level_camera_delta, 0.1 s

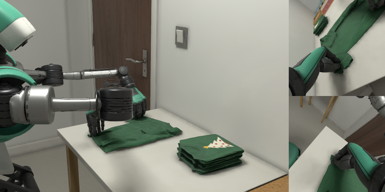R -211 577 1290, 0 100 1, -48 -1 88, 0, tips 13 41 125, 21 52 126, 3 51 125, -13 47 121, -28 49 110. L -33 576 1483, 15 98 9, -50 0 87, 0, tips 17 -41 126, 23 -52 126, 8 -48 125, -13 -47 122, -28 -49 110. Base. Camera 593, 0 30 95, 100 -1 0

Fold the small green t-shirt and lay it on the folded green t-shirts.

R501499500501499500500t507536481i498479490m502489495r500500500l500500500 L501498500500500501501t503461480i496523489m497510494r500500500l500500500 B500500500
